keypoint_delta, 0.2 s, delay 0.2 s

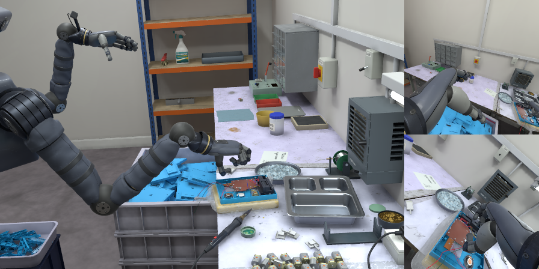R 76 530 1163, 34 93 10, 91 -36 22, 23, tips 16 21 106, 16 73 108, 6 44 74, -10 41 64, -21 39 58. L -310 198 1551, 64 61 -46, -72 29 -63, 96, tips 15 12 123, 21 -106 124, 4 -106 125, -13 -107 122, -28 -104 102. Camera 1369, -2 33 94, 100 7 0

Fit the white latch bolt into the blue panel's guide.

R501505536504495532484488564t500500500i500500500m500500500r500499501l500500501 L500500500
